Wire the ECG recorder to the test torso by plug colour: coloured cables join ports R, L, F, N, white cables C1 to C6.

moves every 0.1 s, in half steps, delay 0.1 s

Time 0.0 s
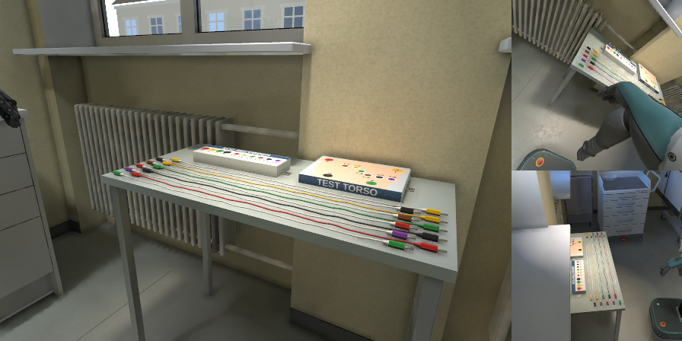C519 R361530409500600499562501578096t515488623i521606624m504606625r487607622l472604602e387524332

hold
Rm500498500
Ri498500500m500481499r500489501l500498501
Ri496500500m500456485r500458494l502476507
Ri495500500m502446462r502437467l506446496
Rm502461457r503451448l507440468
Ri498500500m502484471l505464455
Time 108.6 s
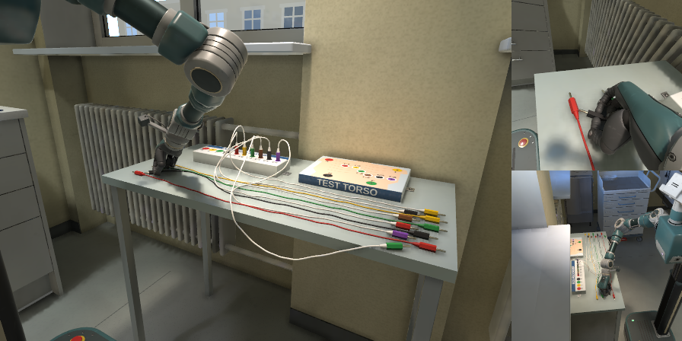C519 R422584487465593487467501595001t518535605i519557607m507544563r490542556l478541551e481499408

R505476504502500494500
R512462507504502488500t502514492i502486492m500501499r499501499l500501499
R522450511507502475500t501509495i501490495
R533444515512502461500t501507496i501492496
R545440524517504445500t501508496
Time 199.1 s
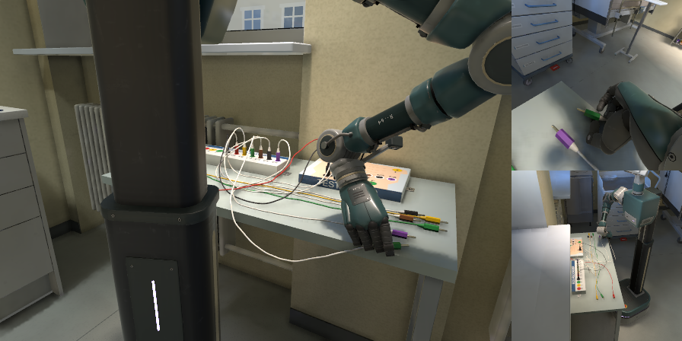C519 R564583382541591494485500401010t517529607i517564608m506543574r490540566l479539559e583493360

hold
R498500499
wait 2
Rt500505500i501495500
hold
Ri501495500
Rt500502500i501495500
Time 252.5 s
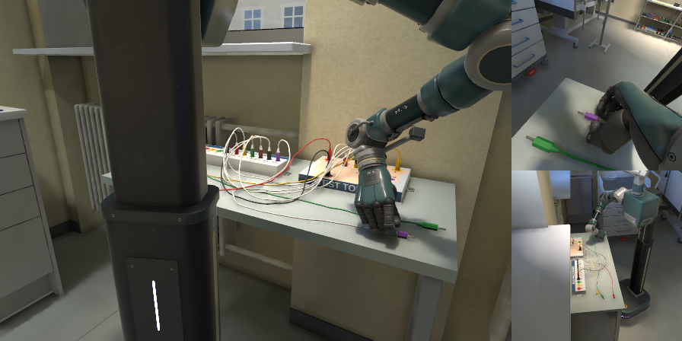C519 R573581394538591481454500411010t517530606i517565608m506544574r490541566l479539559e586493367

R498510499
R498506499
hold
R497500500
Ri500500499
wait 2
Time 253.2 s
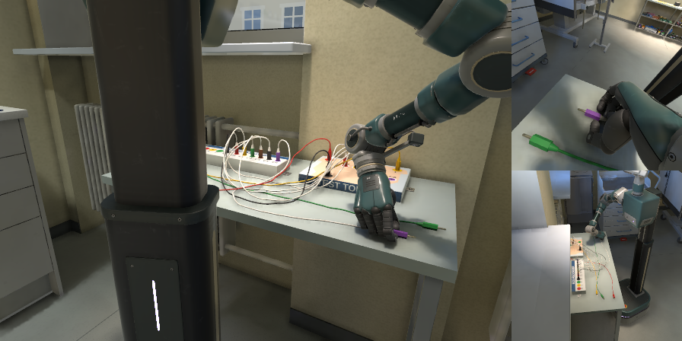C519 R573583394538591481454500411010t517530606i518565607m506544574r490541566l479539559e586494367

Rt500502500i500497500
Rt500505500i500496500
Ri500496500
Ri501495500
hold
Rt500498500i500499500
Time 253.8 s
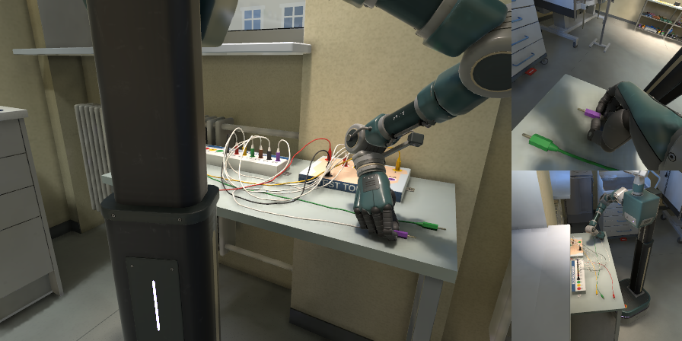C519 R573583394538591481454500411002t517534606i518560608m506544574r490541566l479539559e586494367

Rt501504497i501495497m500500499r500500499l500500499
Rt501512493i502488493m500500497r500500497l500500497
Rt502517490i503485490l501500497
Rm500500497r500500497
Rt502518490i503484491m500500497r500500497l501501498
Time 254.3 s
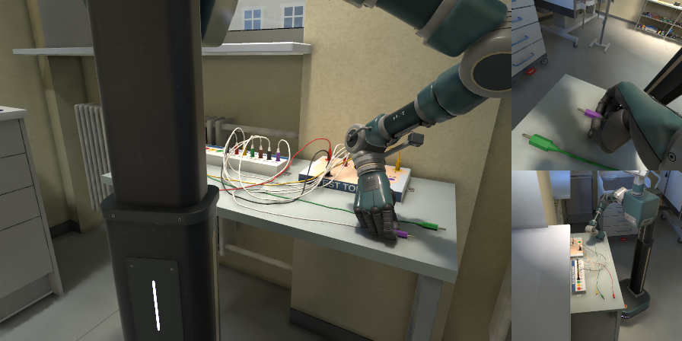C519 R573583394537591481454500411001t518535605i519558607m506544571r490541563l479539556e586494367

Rt501514493i502487493m500500497l501500498
Rt500509496i501491496m500500497r500500497l500500498
Rt501509495m500500497l500500498
Rt501511493i499489494m500500497r499500497l500500498
Rt502513492i502488493m500500497l500501498
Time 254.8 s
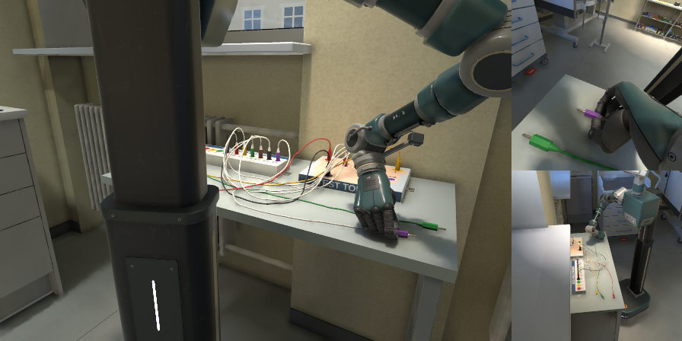C519 R573583394538591481454500411000t518535606i518558607m507544566r490540559l479540553e586494367

Rt502515491i503486492r500501498
R497494500t502517490i503485491m500501498l500501499
R496486502t502517489i503484490r500501499l500501499
R497476508503502502500t502516490i503485491r499501499
R499466514508508509500t501511494i502489494m500501499l500501499
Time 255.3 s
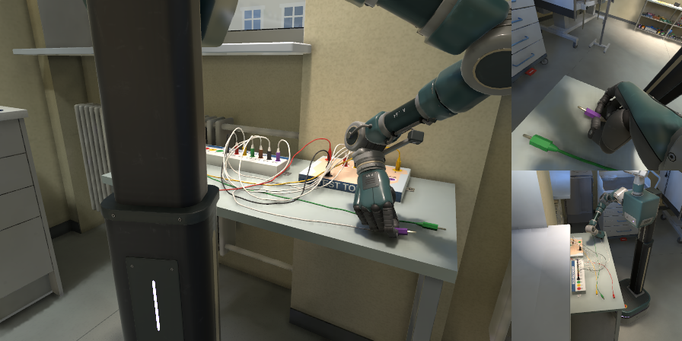C519 R573581395537591481454500411000t518536606i519558607m507545563r490542556l478541551e587492367

R507456523518516519500t501507496i501493496r500501499
R513452533525522527500t501508496i500492496r500502499
R515458539527524531500
R511468541527522531500e516430489
R512472540528522529500e489488452
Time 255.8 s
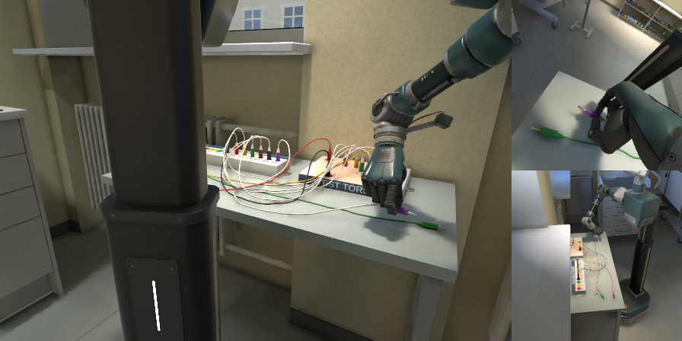C519 R575571404514599496439505421001t518536606i518558608m506546562r490543555l478542550e594472368

R517470543532526534500e460548411
R524464551540534543500t501510495i502490494e444574405
R527464563549538548500t501512493i502488492m500499501e447574432
R531468574554540544500t502513492i503486491
R534476587556542538500t502515491i503485490
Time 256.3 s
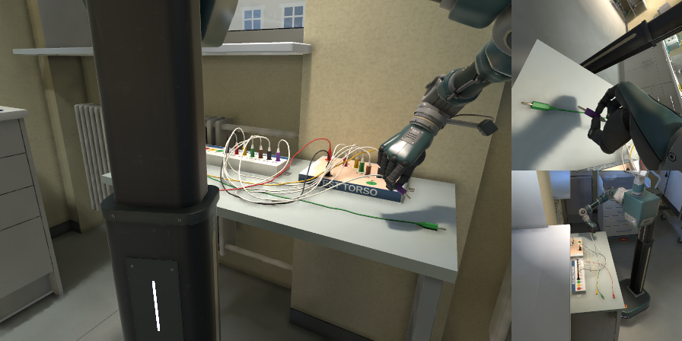C519 R580563419483593532418505444000t518536606i518558608m507545563r490543555l478542550e583485350

R536482595561542532500t502517490i504483489
R537490604563544526500e464572511
R539494608564544521500
R538502605559542518500
R533508595552538514500
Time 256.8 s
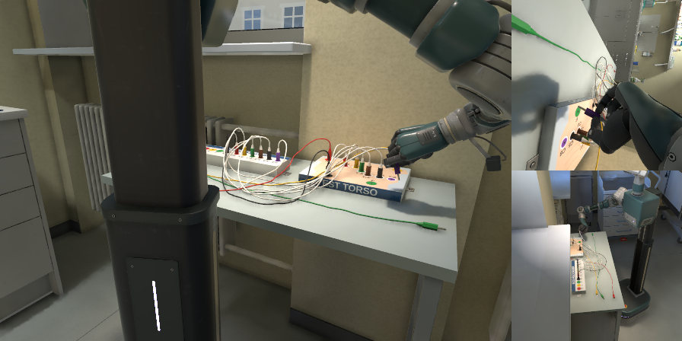C519 R590559446486559580402504480000t518536606i518557608m507545563r490543555l478542550e574504353

R525514579540532510500
R515516559528522506500
R510516540518514503500
R506512522509508502500t501515491i503485490
R500508510504504501500t501511494i502489493m500501499
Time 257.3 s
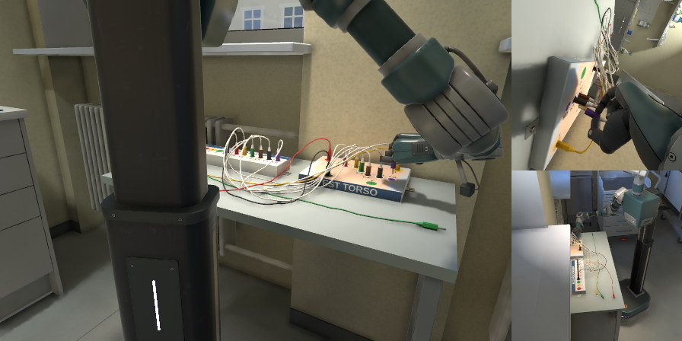C519 R596562460499538592400500499000t518536606i519557608m507545563r490543555l478542550e568515362

Rt500506496i501493495
hold
R498498499
Rt501507497
hold
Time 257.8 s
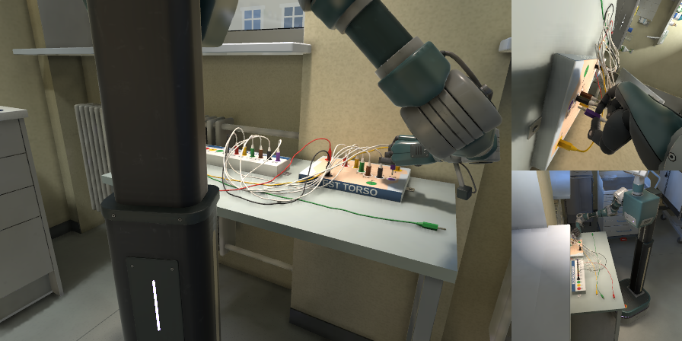C519 R596562460500538593400500500002t518535606i518557607m506546562r490543555l478542550e567515363

hold
hold
R497502498505500496500
R497506498512500494500
R495510496516502492500
R494510498516502492500
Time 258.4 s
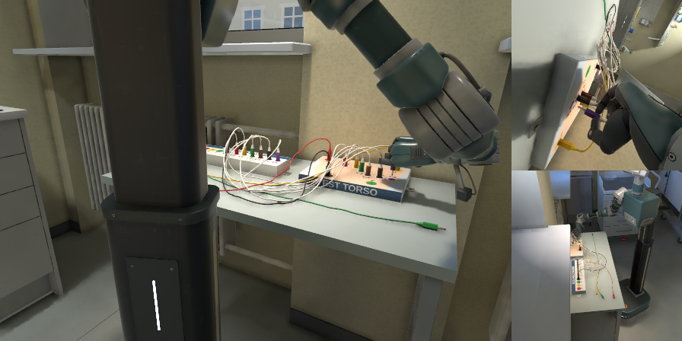C519 R596563460500533594400503499002t518535606i518557607m506546562r490543555l478542550e565517363

R497510498511500496500
R498508499
R500508500
R497510498
R497508498
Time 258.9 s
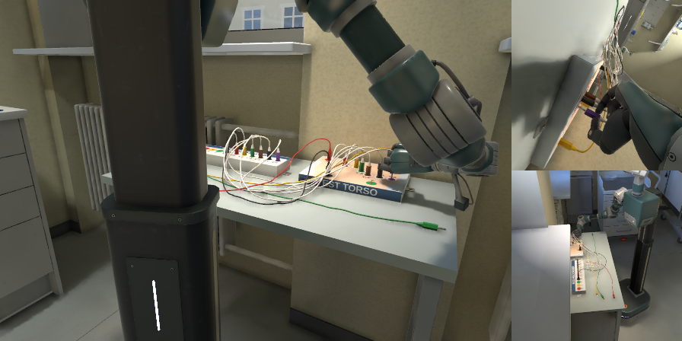C519 R596565460502527596400505500002t518535606i518557607m506546562r490543555l478542550e564519364

R495506496
hold
Rt501508496i502492495m500499501
R498502499t501510495i502490495
Rt501512494i502489494
